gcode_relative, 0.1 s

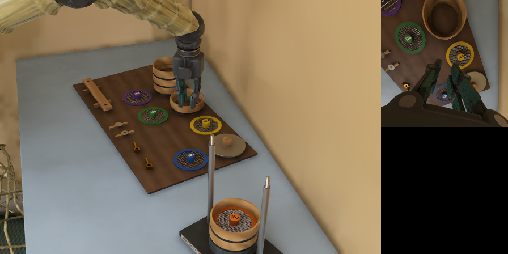R 764 11 120, 0 0 -100, 95 -31 0, 24. Base. Camera 693 -1276 942, 5 81 -58, 100 -6 0

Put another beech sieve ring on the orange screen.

G91 G1 X-7.5 Y22.9 Z-2.9 A0.4 B0.0 C1.7 S23.5
